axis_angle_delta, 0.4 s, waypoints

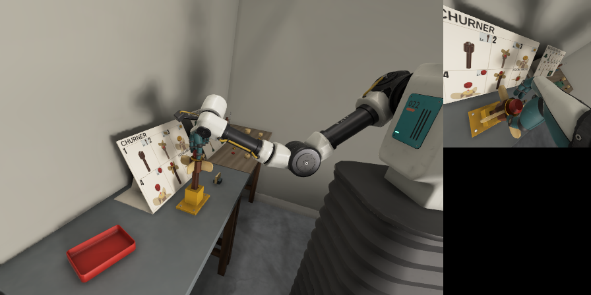R 595 -232 232, 0 0 -100, 44 -90 0, 47, tips 15 16 124, 23 78 125, 6 78 125, -10 40 66, -22 39 60. Base. Camera 474 477 563, 3 -92 -38, -99 -8 11

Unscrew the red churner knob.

position: -0.3 0.1 0.1; rotation: 0.50 -0.86 0.10 0.5; gripper: 2.5; thumb: 0.0 1.2 0.0; index: 0.0 -1.2 0.0; middle: 0.0 -1.2 0.0; ring: 0.0 0.0 0.1; little: 0.1 0.0 0.0
base: 0.0 0.0 0.0
